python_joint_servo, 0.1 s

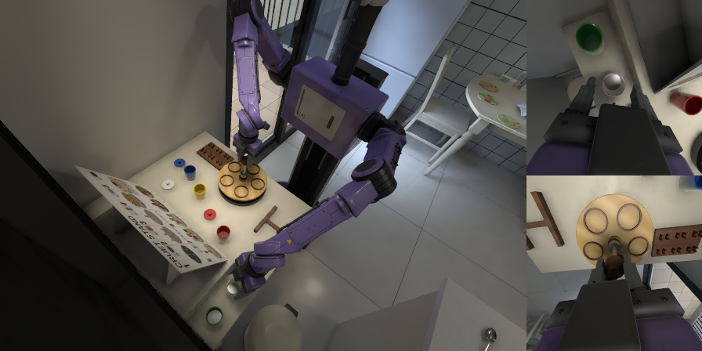R joints 146 14 37 117 -25 -58 61, 413 -85 168, 0 1 -100, 18 -98 -1, 33. L joints 107 16 33 55 -24 -47 2, 718 208 82, 34 -16 -93, -42 -91 0, 65. Torso joints 717. Base. Camera 874 325 885, -51 -35 -79, -69 71 14
right.servo_j([2.551, 0.251, 0.648, 2.039, -0.441, -1.007, 1.062])
right.gripper.move(0.033)
left.servo_j([1.862, 0.284, 0.571, 0.953, -0.427, -0.825, 0.033])
left.gripper.move(0.065)
torso.move(0.717)
base.move(0.000, 0.000, 0.000)

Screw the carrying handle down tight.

right.servo_j([2.592, 0.198, 0.600, 2.037, -0.366, -0.962, 1.231])
right.gripper.move(0.023)
left.servo_j([1.859, 0.281, 0.573, 0.946, -0.425, -0.828, 0.033])
